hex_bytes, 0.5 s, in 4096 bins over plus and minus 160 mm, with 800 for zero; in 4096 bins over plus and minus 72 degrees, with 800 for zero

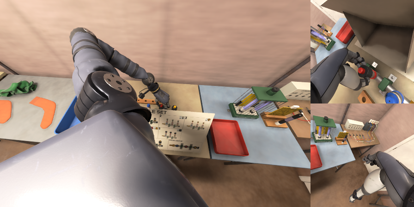R 550 197 -130, 0 100 0, 83 0 55, 96, tips 15 -12 123, 21 106 124, 4 106 125, -13 107 122, -28 104 102. L 43 616 359, 0 100 0, -87 0 50, 31, tips 15 -23 124, 24 -69 125, 6 -69 125, -10 -40 66, -22 -39 60. Base. Head 57 58. Camera 734, 0 85 53, 100 0 0

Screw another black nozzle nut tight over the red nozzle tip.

80080080080080080000080080080080080080080080080080080080080080080080D7F7804804801DA9DAF80D7757DB7F78587EE7FF84E7EE8017FB7BF8007FD7CD800800800800800
